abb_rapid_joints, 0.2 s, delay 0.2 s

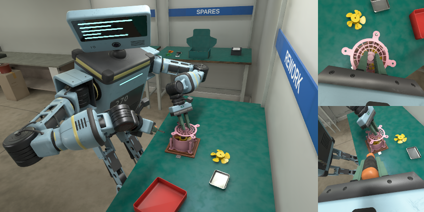R joints 103 68 -74 122 -55 64 -48, 393 -173 257, -6 74 -67, 100 9 0, 30. L joints 95 37 -85 132 -130 84 67, 423 73 128, 44 -22 -87, -46 -89 0, 19. Torso joints 449. Base. Camera 853 -707 751, -53 69 -49, 81 58 -6
T_ROB_R: MoveAbsJ [102.8,68.2,-73.8,121.5,-55.0,63.7,-47.6], vmax, fine, tool0;
T_ROB_R: g_MoveTo 30.0;
T_ROB_L: MoveAbsJ [95.4,36.6,-85.0,131.8,-129.8,83.6,67.3], vmax, fine, tool0;
T_ROB_L: g_MoveTo 19.4;
Set_torso [449.0];
Set_base [0.0,0.0,0.0];

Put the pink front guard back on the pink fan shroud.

T_ROB_R: g_MoveTo 0.0;
T_ROB_L: MoveAbsJ [94.7,41.2,-86.6,141.3,-131.6,85.9,71.7], vmax, fine, tool0;
T_ROB_L: g_MoveTo 0.4;
Set_base [0.0,-0.1,0.0];
